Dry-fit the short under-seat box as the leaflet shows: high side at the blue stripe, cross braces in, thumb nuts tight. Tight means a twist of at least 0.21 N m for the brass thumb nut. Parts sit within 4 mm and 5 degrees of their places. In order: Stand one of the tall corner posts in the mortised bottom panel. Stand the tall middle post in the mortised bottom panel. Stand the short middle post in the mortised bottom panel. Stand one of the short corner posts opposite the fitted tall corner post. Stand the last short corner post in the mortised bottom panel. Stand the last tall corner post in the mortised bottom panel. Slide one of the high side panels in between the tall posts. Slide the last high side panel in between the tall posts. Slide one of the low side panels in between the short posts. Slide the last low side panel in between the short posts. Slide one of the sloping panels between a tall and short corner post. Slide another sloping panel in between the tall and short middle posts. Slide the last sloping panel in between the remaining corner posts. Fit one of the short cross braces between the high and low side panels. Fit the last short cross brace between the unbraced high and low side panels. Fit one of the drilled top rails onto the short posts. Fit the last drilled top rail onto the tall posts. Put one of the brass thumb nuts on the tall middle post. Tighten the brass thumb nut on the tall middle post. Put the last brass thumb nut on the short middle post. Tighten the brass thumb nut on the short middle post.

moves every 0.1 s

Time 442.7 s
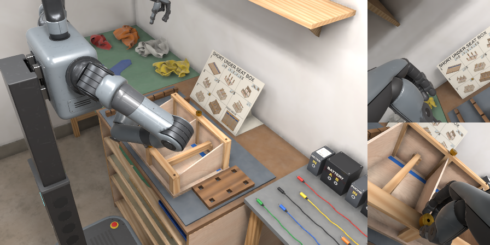C539 R464763544499600500588501547018t515529623i525563625m506563624r486542557e494682465 L477671664501600500416501445054t517513622i524442626m506443624r488467568e368613648

R502501498499509500500
R502501498500508500500
R502501498500508500500
R501501498500509500500t511533486
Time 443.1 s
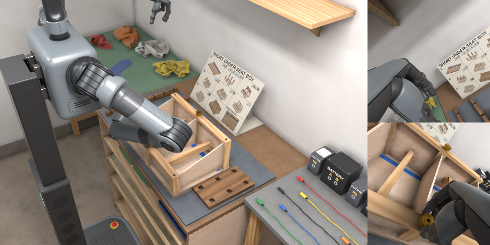C539 R464763545499600500593501536018t514529623i525563625m506563624r486542557e493685467 L477671664501600500416501445054t517513622i524442626m506443624r488467568e368613648

R501501498499509499500
R502501498499508499500
hold
hold
